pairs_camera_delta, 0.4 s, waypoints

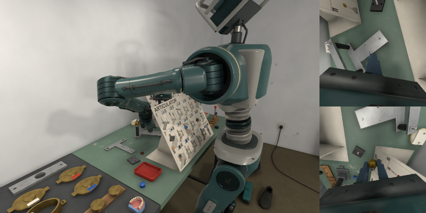R 21 19 1133, 5 89 45, -97 -6 24, 23. L -53 136 1020, 14 63 76, 46 64 -61, 0. Base. Camera 510, -1 -95 -32

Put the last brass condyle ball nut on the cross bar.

R: position x=-65 y=-19 z=-18 rotation rx=-0.9 ry=-48.5 rz=-16.4 grip=-23 | L: position x=+0 y=+0 z=+0 | base forward=+0 left=+0 turn_left=+0.0
